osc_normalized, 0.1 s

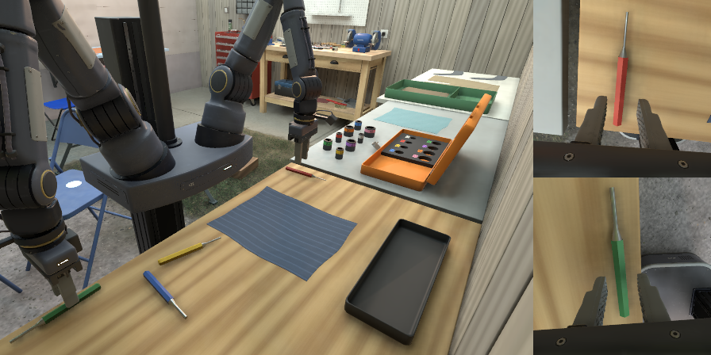R 274 -447 834, 0 0 -100, -100 -5 0, 32. L 303 271 863, 0 0 -100, 8 -100 0, 32. Base. Camera 801 -538 1293, -55 69 -47, 78 63 2

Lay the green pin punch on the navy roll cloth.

[0.000, 0.000, 0.000, 0.000, 0.000, 0.000, 0.42, -0.004, 0.007, 0.003, 0.000, 0.000, 0.000, 0.42, 0.000, 0.000, 0.000]
